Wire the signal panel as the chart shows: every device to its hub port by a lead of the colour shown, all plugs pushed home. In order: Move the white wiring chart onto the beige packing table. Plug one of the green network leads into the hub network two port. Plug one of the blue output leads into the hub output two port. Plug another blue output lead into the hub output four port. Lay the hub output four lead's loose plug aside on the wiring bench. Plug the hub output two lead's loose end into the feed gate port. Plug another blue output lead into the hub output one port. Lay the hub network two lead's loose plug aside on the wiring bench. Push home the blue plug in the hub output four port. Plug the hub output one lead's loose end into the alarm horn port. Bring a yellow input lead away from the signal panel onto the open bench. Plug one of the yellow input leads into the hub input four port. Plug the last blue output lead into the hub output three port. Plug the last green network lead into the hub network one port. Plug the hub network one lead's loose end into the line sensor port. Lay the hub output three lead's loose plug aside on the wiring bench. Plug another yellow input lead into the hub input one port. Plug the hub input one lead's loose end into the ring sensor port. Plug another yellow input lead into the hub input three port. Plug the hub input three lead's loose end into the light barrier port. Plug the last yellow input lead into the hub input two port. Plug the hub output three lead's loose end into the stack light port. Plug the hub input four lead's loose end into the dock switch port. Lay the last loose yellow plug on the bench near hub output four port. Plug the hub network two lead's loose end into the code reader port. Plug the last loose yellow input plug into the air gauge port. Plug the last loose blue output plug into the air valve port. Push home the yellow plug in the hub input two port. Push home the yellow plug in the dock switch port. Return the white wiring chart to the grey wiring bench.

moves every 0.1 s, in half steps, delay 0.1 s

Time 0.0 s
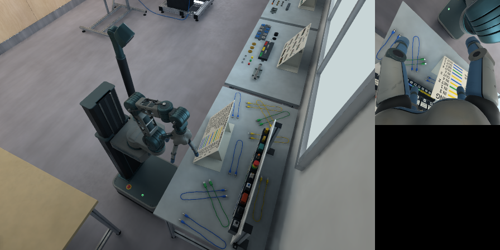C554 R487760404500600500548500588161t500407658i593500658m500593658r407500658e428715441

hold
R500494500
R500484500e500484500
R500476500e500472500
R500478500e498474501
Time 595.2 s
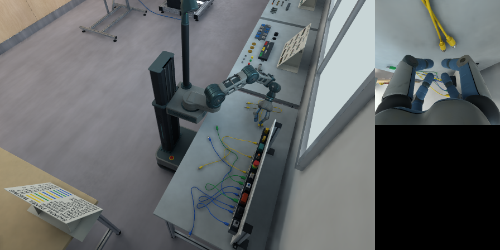C554 R625829501464573443532452418032t500475657i526500658m500525658r474500657e597750537

hold
hold
hold
hold
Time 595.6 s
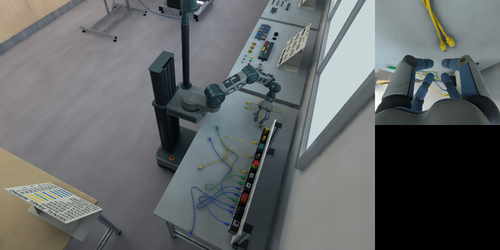C554 R625829501464573443532452418032t500475657i526500658m500525658r474500657e597750537

hold
hold
hold
hold
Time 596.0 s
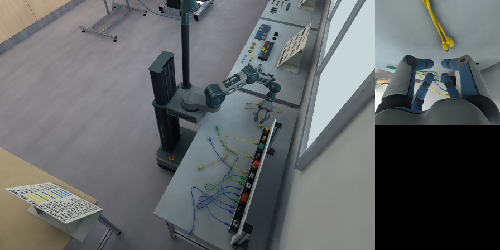C554 R625829501464573443532452418032t500475657i526500658m500525658r474500657e597750537

hold
hold
hold
hold
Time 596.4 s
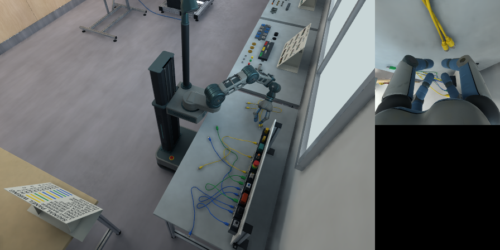C554 R625829501464573443532452418032t500475657i526500658m500525658r474500657e597750537

hold
R502502487509490495500e475472470
R502504477518482491500e446448438
R499504470523478489500
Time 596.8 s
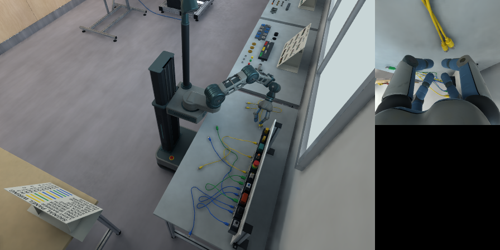C554 R625830500466575443533453418032t500475657i526500658m500525658r474500657e595748535

R502506474525476490500
R503508475525476490500
R502506472527476491500
R503506470527476491500
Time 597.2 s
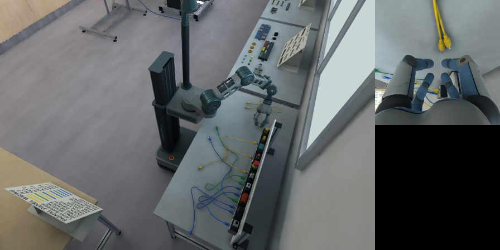C554 R626831495481585452544464418032t500475657i526500658m500525658r474500657e583739520

R504508473526478493500
R503518484518486495500
R503528495
R502534501
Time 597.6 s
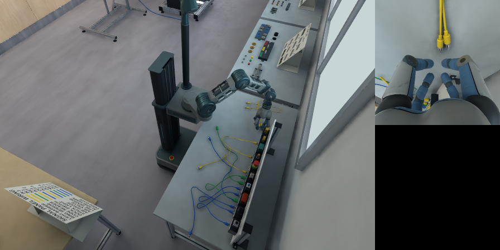C554 R627834490491593464555474420032t500475657i526500658m500525658r474500657e575735508

R500530500
R498520499
R498510504
R498504508
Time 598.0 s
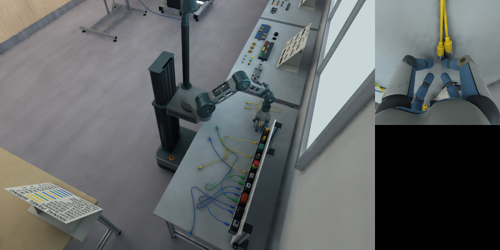C554 R627840490492593465555475420032t500475657i526500658m500525658r474500657e576737508

R496502509500502500500
R491502509498506499500t500499501
R485502508497510501500
R480502508497514501500
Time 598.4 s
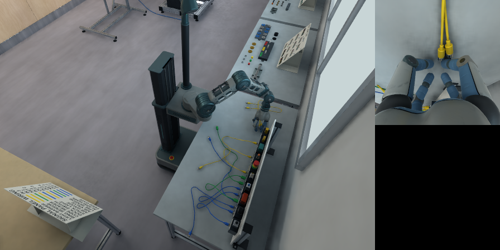C554 R626840492492593465553474419031t500475657i525500657m500525658r474500657e576737509

R478502509496516503500t500498501i502500501
R475502510496518503500
R474502512496518503500t500497501
R473502514496520503500i502500501
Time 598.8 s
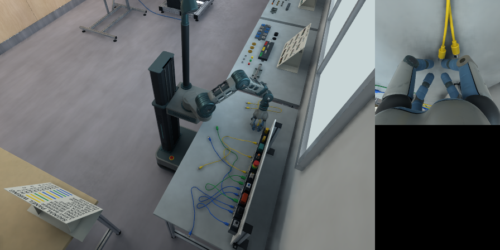C554 R622840493487592464544473414031t500475657i525500657m500525658r474500657e575737510

R472502517496522503500
R470502521496524503500t500497501i502500501
R471502524496526503500
R472502526496526505500i502500501
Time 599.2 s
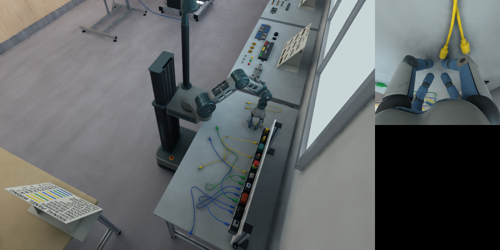C554 R616840497480591464530471409032t500475657i526500657m500525658r474500657e575737512

R473502529496526505500
R476502531496526505500
R476502531496528505500
R481502531496528505500e499516506
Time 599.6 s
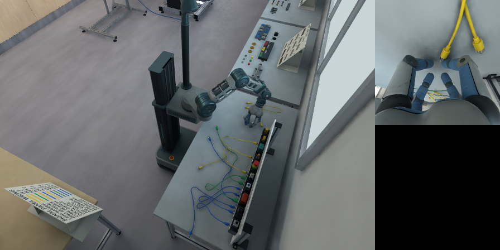C554 R610840503472590466512468406032t500474658i526500658m500525658r474500657e575737514

R482502533497526505500e500516504
R484504532498524504500
R490500531498522504500
R492488521498514504500t500497501
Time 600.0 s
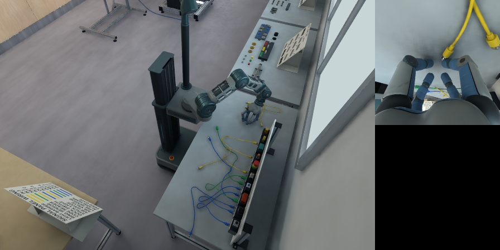C554 R606840510463588470495466406032t500474657i526500658m500525658r474500657e575740515

R497474507497506505500i502500500
R514464498496498509500t500501500i500500499
R535464492491492514500t500502499i499500499
R544474492488490516500
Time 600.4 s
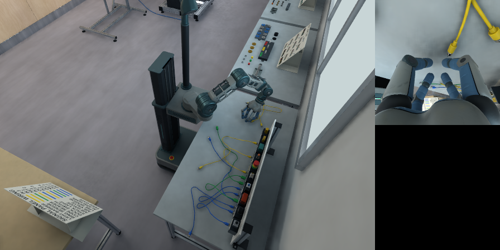C554 R606835512458586470491464407035t500472658i527500658m500525658r474500657e577739517

R545482495486488515500i499500500
R540488495486488515500
R535492497487488514500
R527494500487488514500
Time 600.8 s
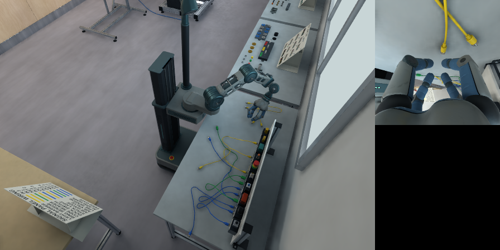C554 R615830510452579461502457410033t500474657i526500657m500525658r474500657e593742532

R512496499488492510500
hold
hold
R497500496
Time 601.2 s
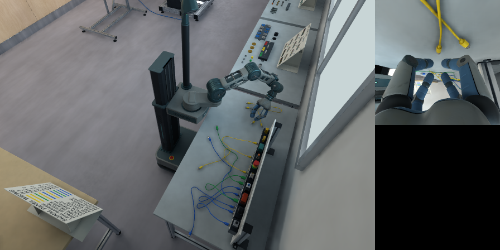C554 R619829510449573455509452413033t500474657i526500657m500525658r474500657e602750545

hold
hold
hold
hold
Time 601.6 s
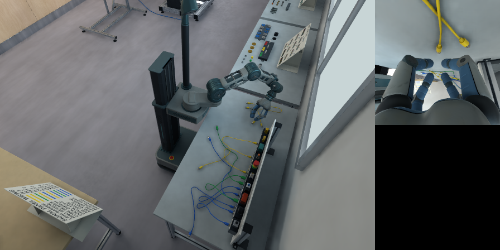C554 R619829509449573454510451413033t500474657i526500657m500525658r474500657e602750545

hold
hold
hold
R497500501 B501500500
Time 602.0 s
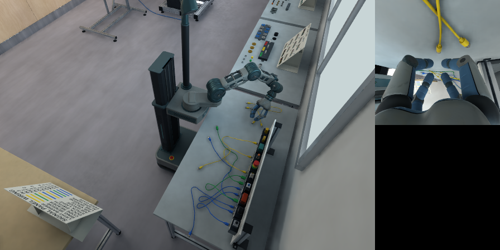C554 R619829509449573454510451413033t500474657i526500657m500525658r474500657e602750545

R492500503 B504500500
R487500505 B507500500
R483500507 B510500500
R478498509 B512500500
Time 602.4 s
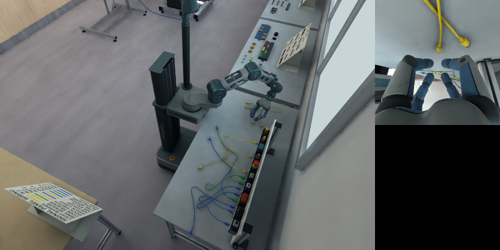C554 R619829509449572453510451413033t500474657i526500657m500525658r474500657e602748543

R475500510 B513500500
R475500510 B513500500
R474498512 B514500500
R477498511 B513500501
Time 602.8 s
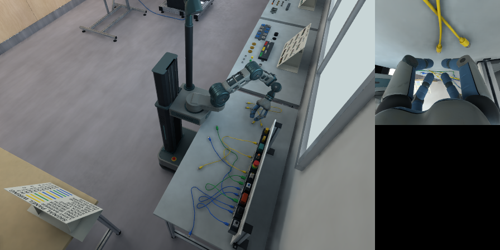C554 R619829509449572453510451413033t500474657i526500657m500525658r474500657e602743538

R480500508 B511500501
R483500507 B509500500
R488500505 B507500500
R495500502
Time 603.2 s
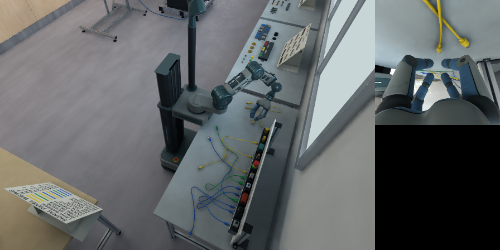C554 R619829509449572453510451413033t500474657i526500657m500525658r474500657e602739534

hold
hold
hold
R501502498499500502500
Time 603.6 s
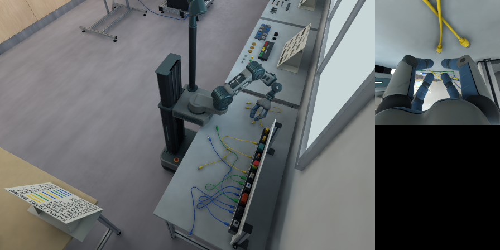C554 R619829509449573454510451413033t500474657i526500657m500525658r474500657e602739534

R503516499495504506500
R507530499490506511500
R508538497489506513500
R504534497489506513500
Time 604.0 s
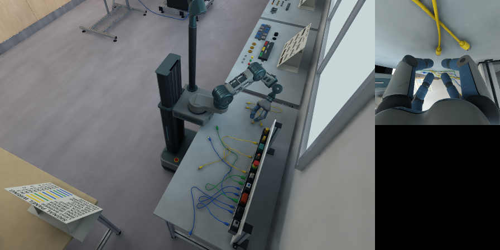C554 R619832509445569453510449415033t500474657i526500657m500525658r474500657e607745537

R501528498492504507500
R499522502
R498514499e501502503
R499508497t500505500i495500500m500495500r504500500e501494503
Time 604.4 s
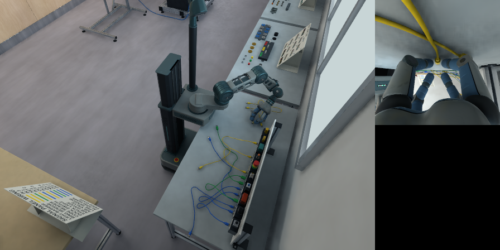C554 R620838509439563451510445417033t500474657i526500657m500525658r474500657e614756543

R504506502
R504506502t500505500i495500500m500494500r504500500
R502506501t500505500i495500500m500495500r504500500
R504508502t500499500i501500500r504500500
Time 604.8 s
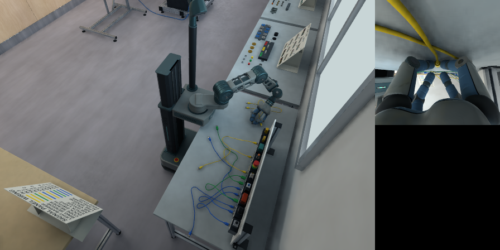C554 R620840509440563451510445417023t500479657i521500657m500521658r478500657e614756544

Rr504500500
R502506501t500503499i496500499m500495498r503500499
Rt500505498i492500497m500492496r506500497
hold
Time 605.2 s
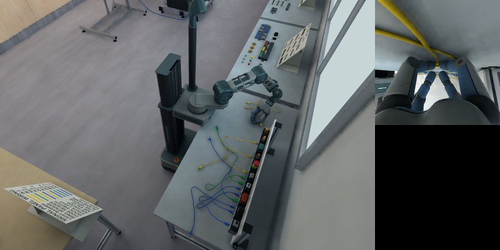C554 R620840509440563451510445417018t500481656i520500656m500517657r482500657e615757544

hold
hold
R502500501
R502496501
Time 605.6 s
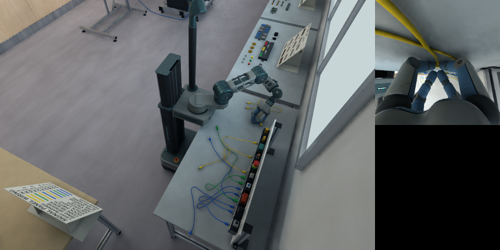C554 R620840509440563451510445417011t500481656i519500657m500511654r486500655e615757544

R500492500
R498490499t500503499i495500498m500502501r498500501
R494484495i496500498r497500501
R489476490501498498500
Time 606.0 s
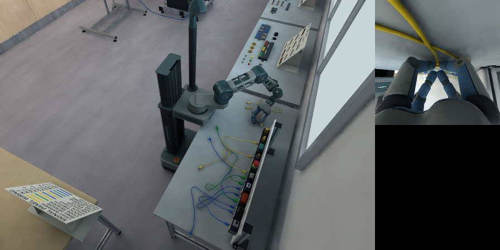C554 R620839509440563451510445417011t500481657i519500657m500511654r486500655e614756544

R478464485501494498500t500503499
R465454481504492497500
R451450478504490497500
R438450476504488497500t500504499i494500498r501500500
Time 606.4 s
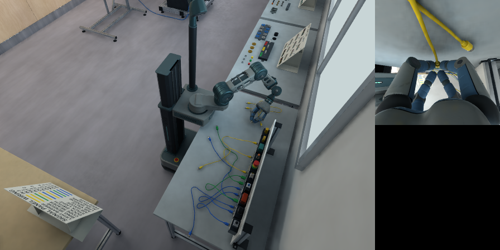C554 R616832506443564449513446417013t500480657i520500657m500512655r483500656e609743540

R431454477504486497500m500499500
R429458477504484497500t500505498i493500497m500498499r503500499
R429460472503486499500i492500497
R431460468502488501500
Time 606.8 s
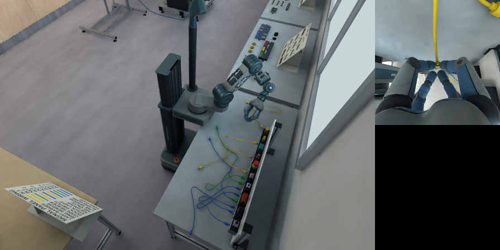C554 R602822501450567445521447418012t500481657i520500657m500512655r484500655e593725534

R433460463499488502500
R436462458499488502500r501500499
R439464452499488502500
R442466450496488503500e431476451
